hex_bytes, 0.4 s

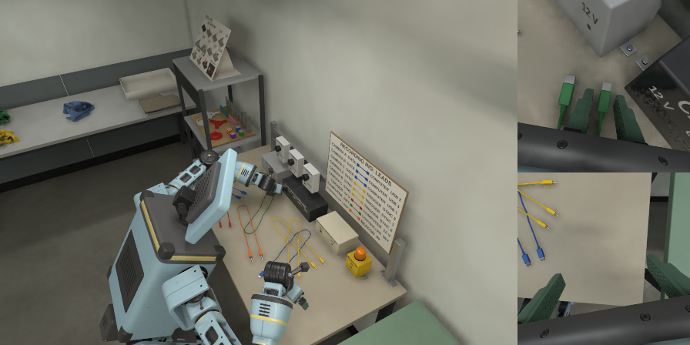R 72 1115 691, 26 94 23, 66 0 -75, 110. L 39 1295 1445, 24 77 59, 93 0 -37, 29. Base. Camera 1310, -3 63 78, 100 4 0

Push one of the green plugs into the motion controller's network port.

80080080080080080000081A7FF7E2800800800BC6800800800
